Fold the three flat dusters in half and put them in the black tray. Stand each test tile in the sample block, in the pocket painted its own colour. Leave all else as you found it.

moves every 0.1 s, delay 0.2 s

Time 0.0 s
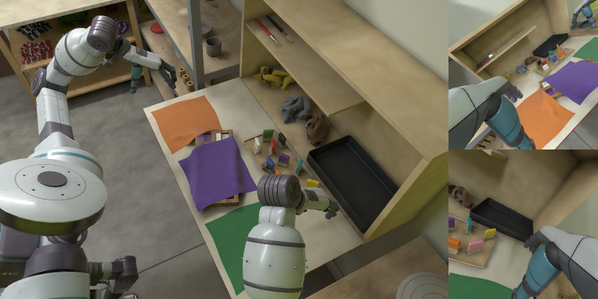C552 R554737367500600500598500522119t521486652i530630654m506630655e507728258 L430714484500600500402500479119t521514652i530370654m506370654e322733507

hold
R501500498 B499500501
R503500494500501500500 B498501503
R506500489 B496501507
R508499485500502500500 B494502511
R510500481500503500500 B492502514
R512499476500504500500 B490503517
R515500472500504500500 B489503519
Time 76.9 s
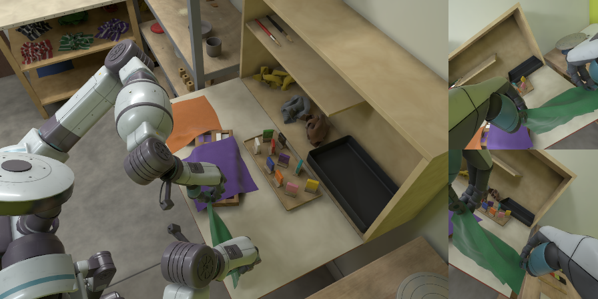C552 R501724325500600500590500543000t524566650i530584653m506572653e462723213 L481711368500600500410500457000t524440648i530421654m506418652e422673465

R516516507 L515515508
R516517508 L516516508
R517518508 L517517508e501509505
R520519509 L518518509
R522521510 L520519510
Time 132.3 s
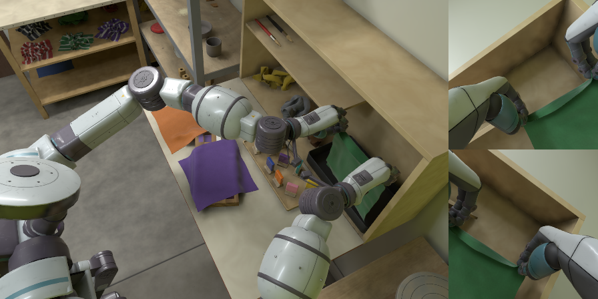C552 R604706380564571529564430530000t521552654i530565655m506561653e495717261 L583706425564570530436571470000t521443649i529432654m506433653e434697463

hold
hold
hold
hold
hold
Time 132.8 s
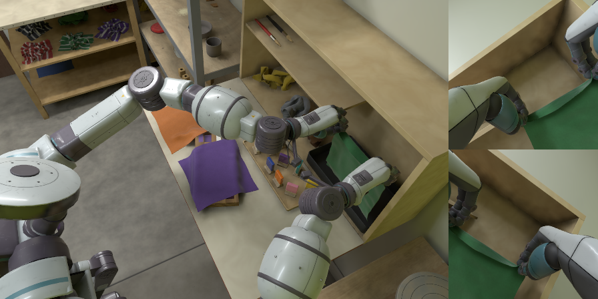C552 R604706380564571529564430530000t521552654i530565655m506561653e495717261 L583706425564570530436571470000t521443649i529432654m506433653e434697463

hold
hold
hold
R499493499 L499494500
R499487499e498490499 L498487500
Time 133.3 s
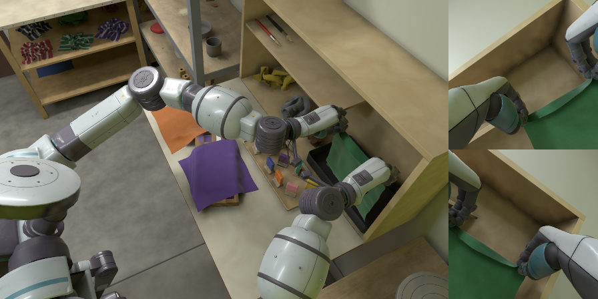C552 R604706380564571529564430530000t521552654i530565655m506561653e495717261 L583706425564570530436571470000t521443649i529432654m506433653e434697463

R497480499 L497480499
R496479499 L496479498
R496481498 L496482498
R497487498 L496486498
R495493497 L495493498e497491500
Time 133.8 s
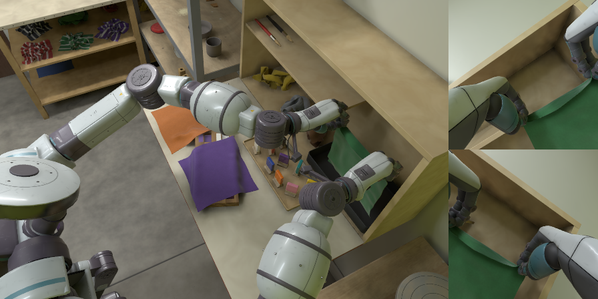C552 R603698380564571530564430530000t521552654i530565655m506561653e494713261 L582698424564570530436571470000t521443649i529432654m506433653e433694463

R492496496 L493497496e496493502
R488498494 L489499495
R486499493 L486499493
R485500493 L484499493
R485500493 L484499493
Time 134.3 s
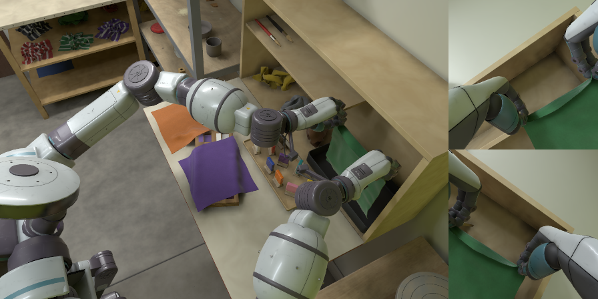C552 R599695378564571529564430530000t521552654i530565655m506561653e493711259 L578695423564570530436571470000t521443649i529432654m506433653e431691463

R485500493 L485499493
R487500494 L487500494e496495503
R490500495 L490500496e496494502
R493500497 L494500497
R497501499 L497502498
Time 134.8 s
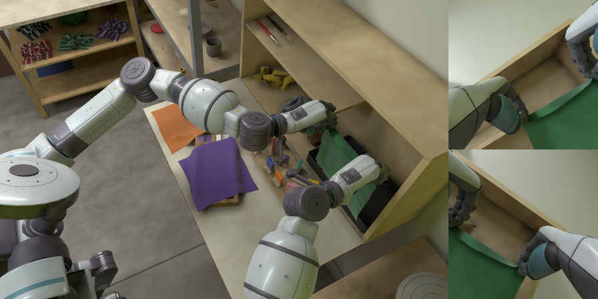C552 R592695374564571529564429530000t521552654i530565655m506561653e491712253 L571695419565570530436571470000t521443649i529432654m506433653e428690467

R499503500 L499503500
R500507500 L500506501
R500509500 L500508500
R501510500 L500511499
R501510500 L500511500
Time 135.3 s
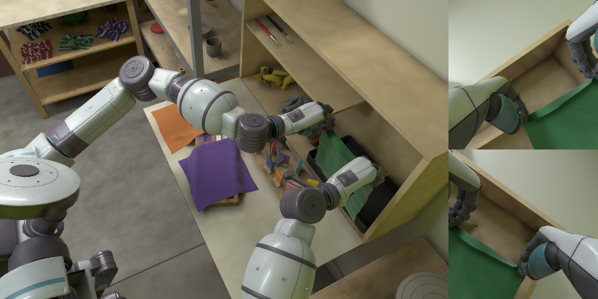C552 R590697374564571529564430530000t521552654i530565655m506561653e490713251 L570697419564570530436571470000t521443649i529432654m506433653e428690467

R500511500 L501511501
R500512500 L500510500
R500510500 L500510499e501502500
R500507499 L500508499
R500504499
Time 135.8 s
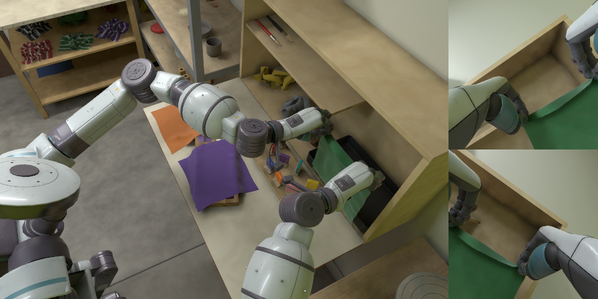C552 R591702374564571529564430530000t521552654i530565655m506561653e490715250 L570702419564570530436571470000t521443649i529432654m506433653e428693468

L500502500
hold
hold
hold
hold
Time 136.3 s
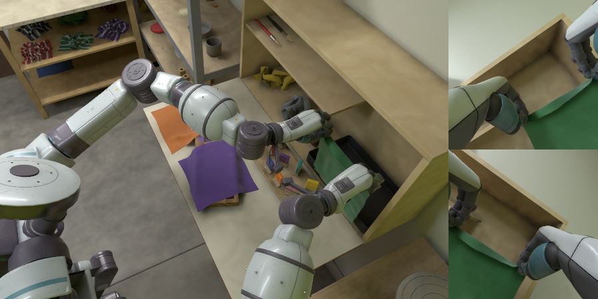C552 R591704374564571529564430530000t521552654i530565655m506561653e490716250 L570704419564570530436571470000t521443649i529432654m506433653e428694469

hold
hold
hold
hold
R502503501 L502503501
R505507503 L505507503
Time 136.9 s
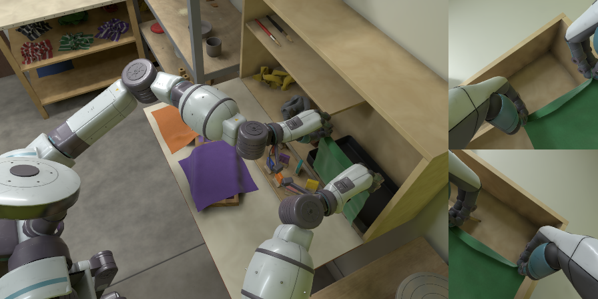C552 R591704374564571529564430530000t521552654i530565655m506561653e490716250 L570704419564570530436571470000t521443649i529432654m506433653e428694469

R508511504 L508511504
R510512505 L510511505
R512510505 L511509505
R513507506e503500508 L513507506e504504496
R514506507 L514507507e505503495
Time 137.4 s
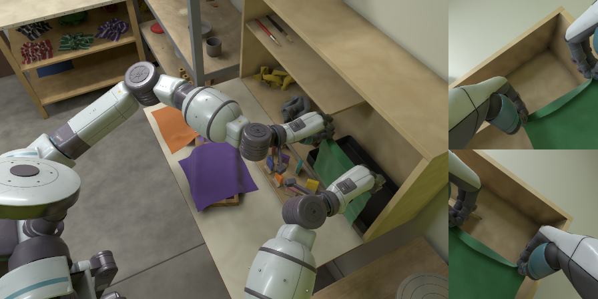C552 R594708375564571529565430530000t521552654i530565655m506561653e491718252 L573708420564571530436571470000t521443649i529432654m506433653e430696468

R516506508 L516507509e506504494
R517508508 L517508509
R518509508 L518509509
R517510508 L517510508
R516511507 L515511507
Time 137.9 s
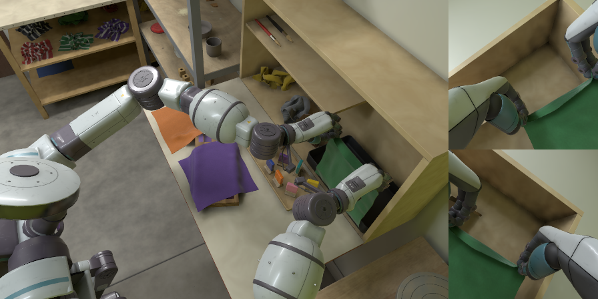C552 R602712379564571529565430530000t521552654i530565655m506561653e494719257 L581711424564571530436571470000t521443649i529432654m506433653e432699466

R514513507 L514513507
R515514507 L515514508e507508494
R515516507500500499500 L515515508e506507493
R515515508 L514514507
R514515507 L514516508
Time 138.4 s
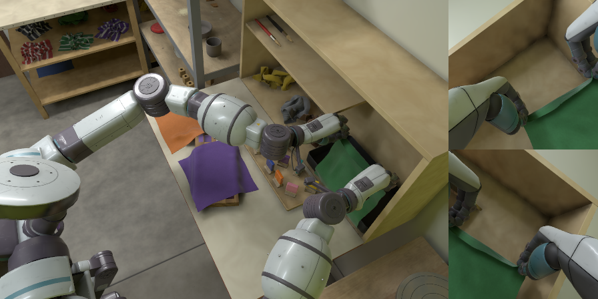C552 R610718383564571529565430530000t521552654i530565655m506561653e496721263 L589717428564571530436571470000t521443649i529432654m506433653e436704463

R514513508 L514513508
R514513508 L514513507
R514512507 L514512507
R512510506 L513512507
R510509505 L510508505e505503493
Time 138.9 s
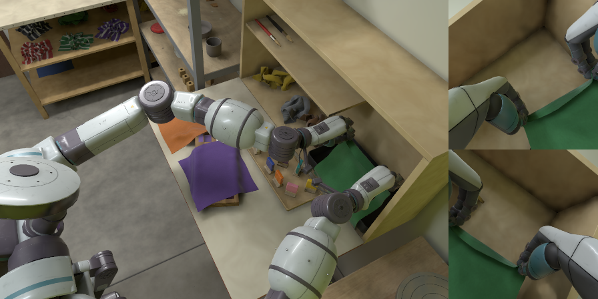C552 R617725387564571530564430530000t521552654i530565655m506561653e499724270 L596724431564571530436571470000t521443649i529432654m506433653e439708459

R506506503 L505505502
hold
hold
hold
hold
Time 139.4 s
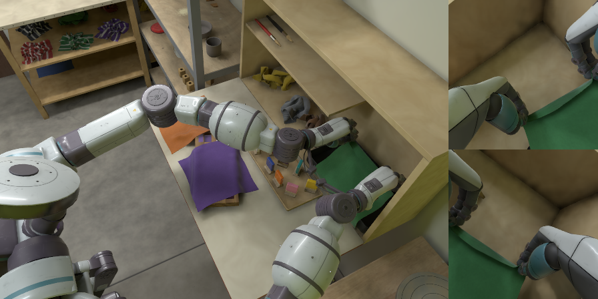C552 R620728388564571530564429530000t521552654i530565655m506561653e500726274 L599727433564570530436571470000t521443649i529432654m506433653e441710456

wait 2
R505501502 L505501503
R511502505 L511503506
R517505509 L517505509
R519506510 L519506510
R518506510 L518506510
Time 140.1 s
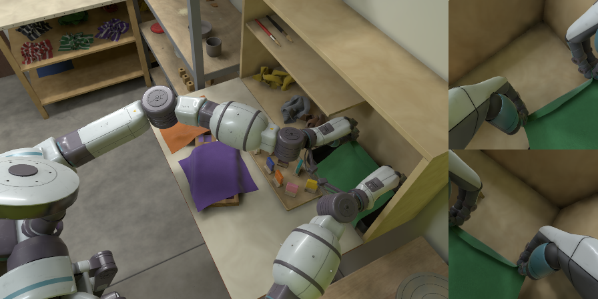C552 R622728389564571530564429530000t521552654i530565655m506561653e500726276 L601728434564570530436571470000t521443649i529432654m506433653e442711455

R516505509 L516505510
R514506509 L514506508
R512508508 L512508509e507503487
R511509508 L510510507e507504489
R510509506 L509508508
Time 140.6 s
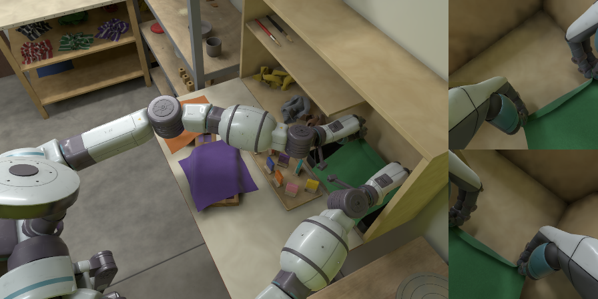C552 R631731394564571530564430530000t521552654i530565655m506561653e502726286 L610731439564571530436571470000t521443649i529432654m506433653e447715447

R508508506 L508508506500500500500
R506506505 L507506506
R504504503 L504504503
hold
hold
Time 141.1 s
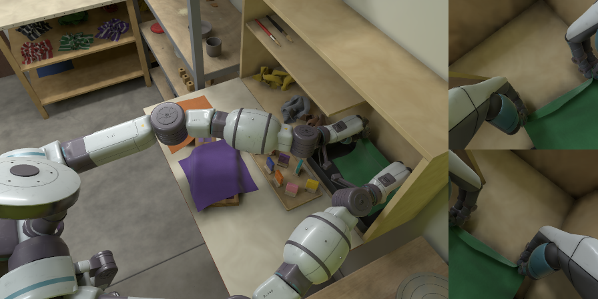C552 R635735397564571530564430530000t521552654i530565655m506561653e503728293 L614735442564571530436571470000t521443649i529432654m506433653e449718442

hold
hold
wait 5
R499504500 L499504500
R498509500 L498509500
R498513500 L498513500
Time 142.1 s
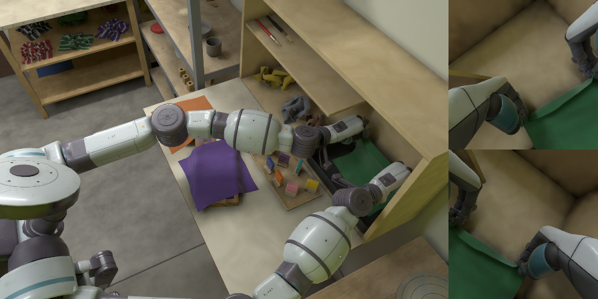C552 R636736398564571530564429530000t521552654i530565655m506561653e503728293 L615735443564571530436571470000t521443649i529432654m506433653e450718442

R498514500 L498514501500500501500
R496512499499500503500e500498497 L496512500499500503500
R494510498498501505500e500491497 L494510499498501505500
R491507497497501506500 L492507497497501506500
R489509496497501507500 L491508496496501507500
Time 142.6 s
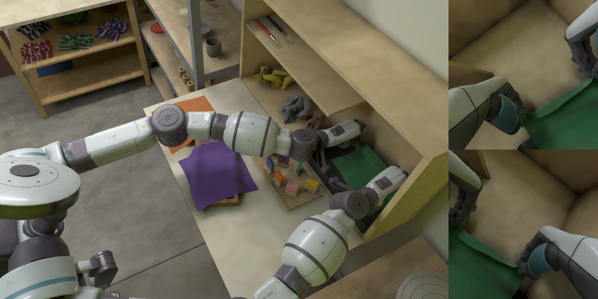C552 R634742398563572529565430531000t521552654i530565655m506561653e503731292 L614741443563572530435570470000t521443649i529432654m506433653e449721444

R489509494497501507500 L491509495496502507500
R488509493497502507500 L490509496497502507500
R487509494497501507500 L490509496497501507500
R487509495497501508500 L490509496497501508500e497493504
R487511494496502509500 L490511495496502509500
